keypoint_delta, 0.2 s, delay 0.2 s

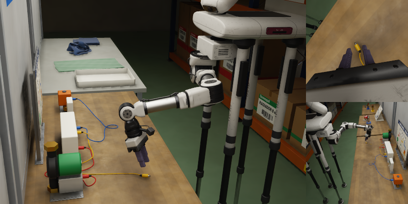R -6 773 1293, 34 93 -12, -34 0 -94, 32. Base. Camera 848, 1 37 93, 100 -4 0

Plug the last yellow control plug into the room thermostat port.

R499507498499499504502500503 B500500500
